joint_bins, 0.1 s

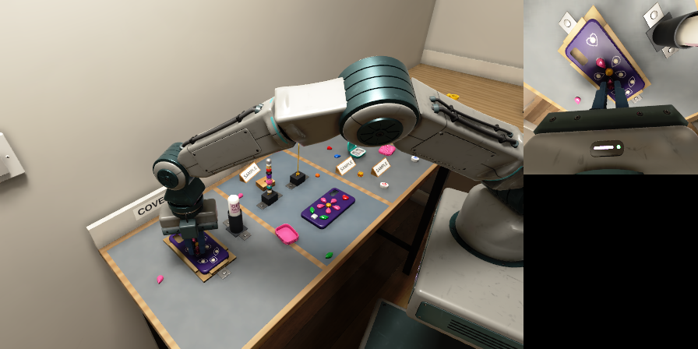R joints -47 56 -29 72 28 59 65, 604 330 37, 0 0 -100, -77 -64 0, 13. Torso joints 524. Base. Camera 205 657 611, 44 -66 -61, -85 -53 -4

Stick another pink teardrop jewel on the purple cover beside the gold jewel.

128 128 128 129 128 127 128 23 128 128 128 128
